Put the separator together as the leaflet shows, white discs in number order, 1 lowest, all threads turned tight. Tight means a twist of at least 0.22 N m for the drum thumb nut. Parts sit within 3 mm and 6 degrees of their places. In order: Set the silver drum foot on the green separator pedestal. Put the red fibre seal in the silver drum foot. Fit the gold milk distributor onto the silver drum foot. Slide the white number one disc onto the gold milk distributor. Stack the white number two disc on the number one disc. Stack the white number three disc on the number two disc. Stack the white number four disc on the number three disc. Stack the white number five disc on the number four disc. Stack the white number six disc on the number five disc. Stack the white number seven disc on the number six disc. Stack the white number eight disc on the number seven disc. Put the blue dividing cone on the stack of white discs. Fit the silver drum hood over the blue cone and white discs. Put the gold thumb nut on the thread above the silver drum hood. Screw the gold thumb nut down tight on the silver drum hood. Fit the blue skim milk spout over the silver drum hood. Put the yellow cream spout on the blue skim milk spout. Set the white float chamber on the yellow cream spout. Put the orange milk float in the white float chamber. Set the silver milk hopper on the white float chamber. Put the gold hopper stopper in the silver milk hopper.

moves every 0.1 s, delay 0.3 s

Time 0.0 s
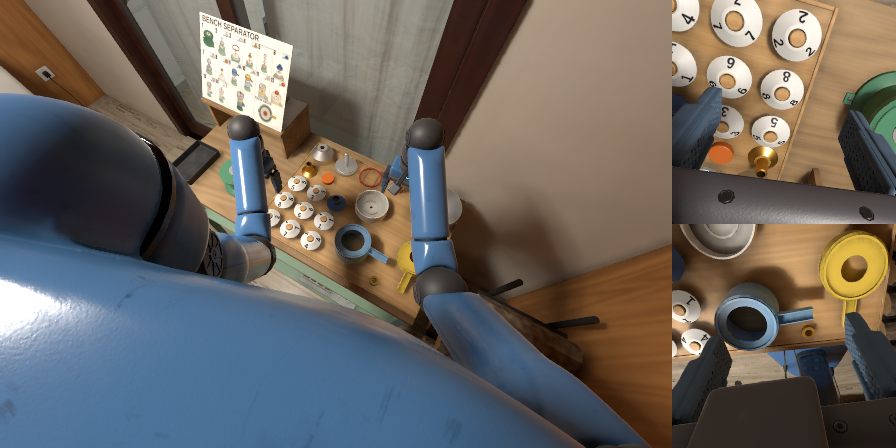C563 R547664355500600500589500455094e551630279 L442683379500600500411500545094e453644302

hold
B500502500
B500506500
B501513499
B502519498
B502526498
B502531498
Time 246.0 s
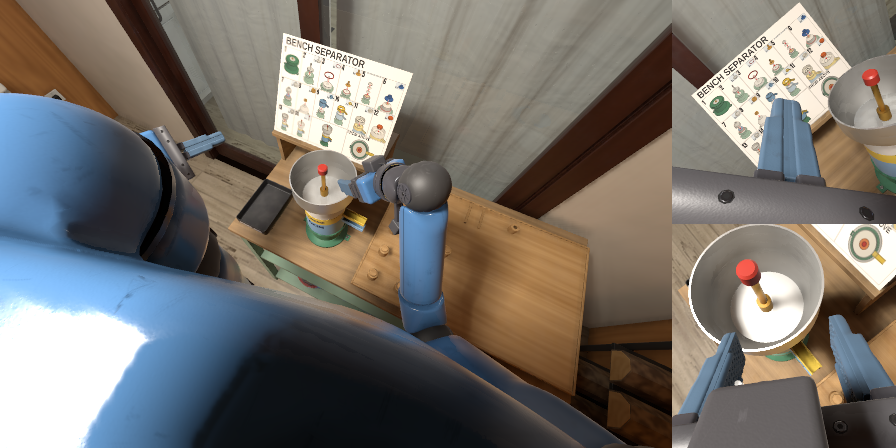C563 R514624341464571560585498553070e545643258 L443599349571521567539567437000e443648281

R514514490494500498500
R506513495496500499500
R502508498
hold
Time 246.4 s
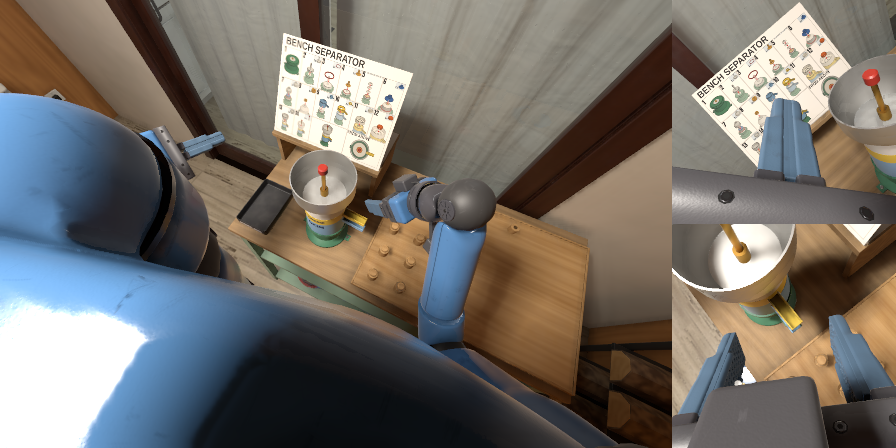C563 R527628331466578553584500554070e551645252 L443599349571521567539567437000e443648281

hold
hold
hold
hold
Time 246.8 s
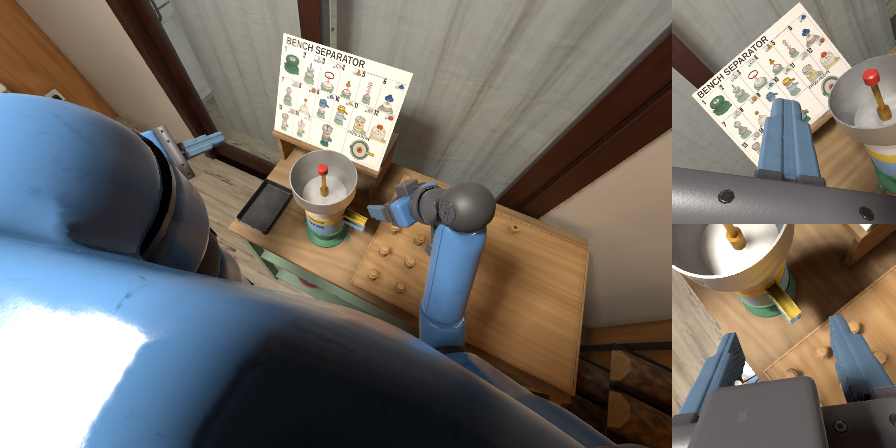C563 R528631330466579551584501554070e552646250 L443599349571521567540567437000e443648281

hold
hold
hold
hold
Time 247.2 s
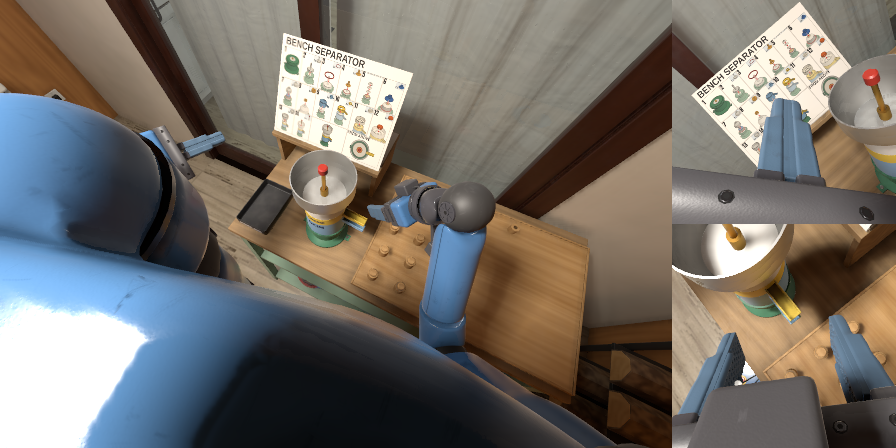C563 R528631330467579551584500554070e551646250 L443599349571521567540567437000e443648281

hold
hold
hold
hold
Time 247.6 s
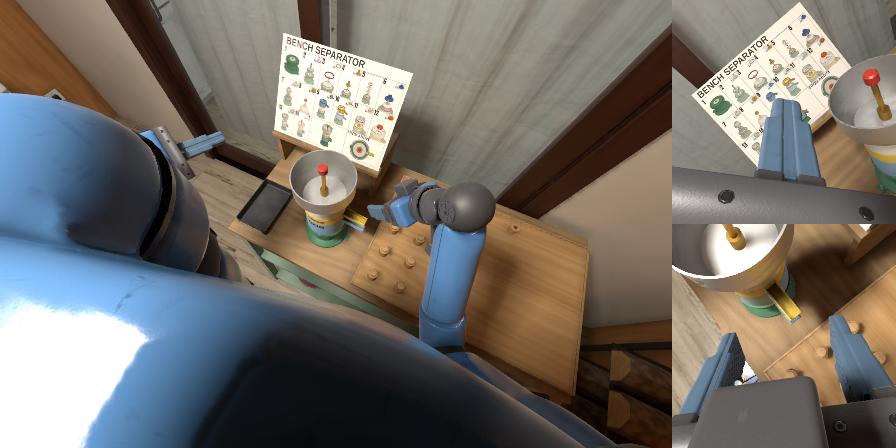C563 R528631330467579551584500554070e551646250 L443599349571521567540567437000e443648281

done
